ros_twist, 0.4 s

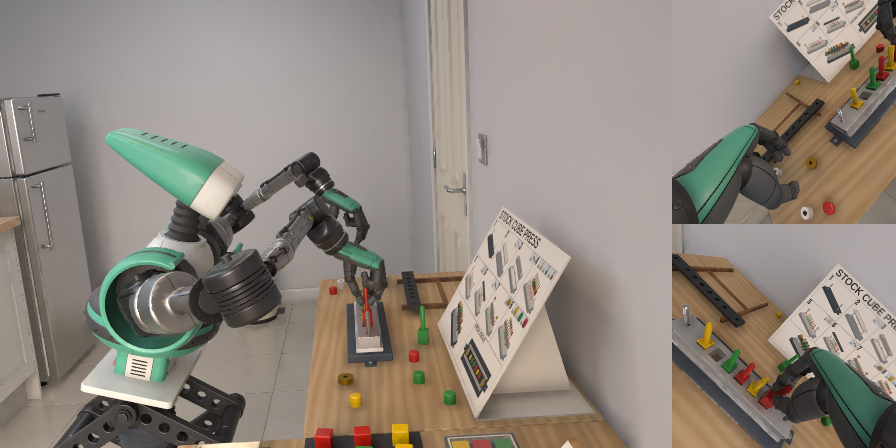R 483 -57 107, 1 4 -100, 98 20 2, 2, tips 16 36 124, 24 52 126, 7 54 125, -10 42 60, -22 40 54. L 448 292 151, -1 0 -100, -97 25 1, 37, tips 15 -21 125, 24 -73 126, 6 -72 125, -10 -40 66, -21 -39 60. Base. Camera 468 -1352 544, -3 98 -21, 100 1 -7

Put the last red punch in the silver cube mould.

right_twist: {linear: {x: 0.001, y: 0.002, z: -0.012}, angular: {x: 0.00, y: 0.00, z: 0.00}}
right_gripper: {position: 0.000}
right_thumb: {thumb_x: 0.000, thumb_y: 0.000, thumb_z: 0.000}
right_index: {index_x: 0.000, index_y: 0.000, index_z: 0.000}
right_middle: {middle_x: 0.000, middle_y: 0.000, middle_z: 0.000}
right_ring: {ring_x: 0.000, ring_y: 0.000, ring_z: 0.000}
right_little: {little_x: 0.000, little_y: 0.000, little_z: 0.000}
left_twist: {linear: {x: 0.000, y: 0.000, z: 0.000}, angular: {x: 0.00, y: 0.00, z: 0.00}}
left_gripper: {position: 0.037}
left_thumb: {thumb_x: 0.000, thumb_y: 0.000, thumb_z: 0.000}
left_index: {index_x: 0.000, index_y: 0.000, index_z: 0.000}
left_middle: {middle_x: 0.000, middle_y: 0.000, middle_z: 0.000}
left_ring: {ring_x: 0.000, ring_y: 0.000, ring_z: 0.000}
left_little: {little_x: 0.000, little_y: 0.000, little_z: 0.000}
cmd_vel: {linear: {x: 0.000, y: 0.000}, angular: {z: 0.000}}
